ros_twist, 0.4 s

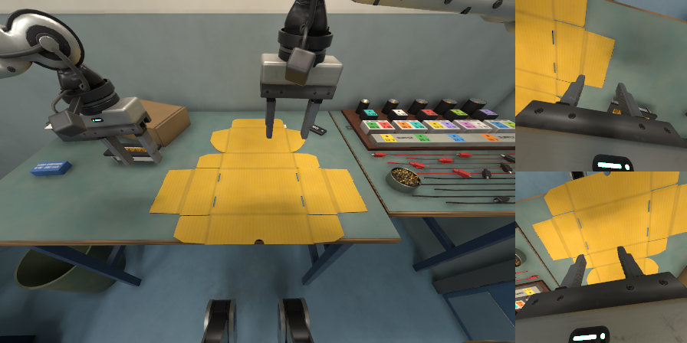R 402 -63 185, 0 3 -100, 0 100 3, 58. L 404 250 119, 0 -9 -100, 1 100 -9, 57. Base. Head -1 47. Camera 120 -1 374, 68 -1 -73, -2 -100 0

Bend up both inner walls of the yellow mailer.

right_twist: {linear: {x: -0.003, y: -0.219, z: -0.125}, angular: {x: 0.09, y: 0.01, z: 0.00}}
right_gripper: {position: 0.040}
left_twist: {linear: {x: -0.001, y: 0.002, z: -0.078}, angular: {x: 0.00, y: 0.00, z: 0.00}}
left_gripper: {position: 0.040}
cmd_vel: {linear: {x: 0.000, y: 0.000}, angular: {z: 0.000}}
head: {pan: 0.00, tilt: 0.00}
